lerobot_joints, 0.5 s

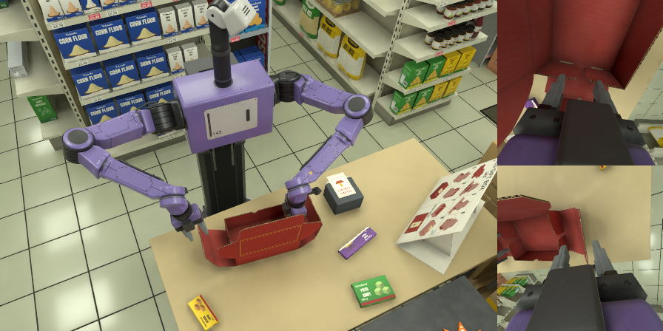R joints 135 71 35 129 -66 -66 72, 418 -234 974, 15 24 -96, -5 -97 -25, 46. L joints 102 36 58 110 -69 -74 -2, 442 125 889, 1 0 -100, -100 6 -1, 56. Torso joints 796. Base. Camera 1141 -296 2181, -60 21 -77, 35 94 -1
{"right_j1.pos": 135.1, "right_j2.pos": 70.7, "right_j3.pos": 34.5, "right_j4.pos": 129.2, "right_j5.pos": -66.2, "right_j6.pos": -65.7, "right_j7.pos": 71.9, "right_grip.pos": 49, "left_j1.pos": 101.8, "left_j2.pos": 36.5, "left_j3.pos": 57.9, "left_j4.pos": 110.1, "left_j5.pos": -68.7, "left_j6.pos": -74.5, "left_j7.pos": -1.7, "left_grip.pos": 59, "t1.pos": 796.0, "forward.pos": 0.0, "left.pos": 0.0, "turn_left.pos": 0.0}

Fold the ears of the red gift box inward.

{"right_j1.pos": 125.9, "right_j2.pos": 73.0, "right_j3.pos": 29.0, "right_j4.pos": 120.7, "right_j5.pos": -67.3, "right_j6.pos": -54.4, "right_j7.pos": 54.4, "right_grip.pos": 49, "left_j1.pos": 101.0, "left_j2.pos": 36.0, "left_j3.pos": 57.6, "left_j4.pos": 109.0, "left_j5.pos": -68.8, "left_j6.pos": -74.3, "left_j7.pos": -2.2, "left_grip.pos": 60, "t1.pos": 795.1, "forward.pos": 0.0, "left.pos": 0.0, "turn_left.pos": 0.0}
